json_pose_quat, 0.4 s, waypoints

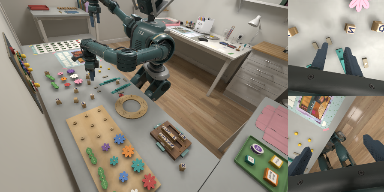R 331 -331 282, 0 -1 -100, -51 -86 1, 110. L 451 97 78, 1 1 -100, -31 -95 -1, 34. Base. Camera 517 865 598, -40 -64 -66, -90 42 13
{"right": {"position": [0.331, -0.331, 0.282], "rotation": [0.004, 0.965, -0.263, -0.001], "gripper": 0.110}, "left": {"position": [0.451, 0.097, 0.078], "rotation": [0.005, -0.988, 0.157, -0.002], "gripper": 0.034}, "base": [0.000, 0.000, 0.000]}

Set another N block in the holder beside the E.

{"left": {"position": [0.473, 0.060, 0.060], "rotation": [0.005, -0.991, 0.134, -0.005]}}
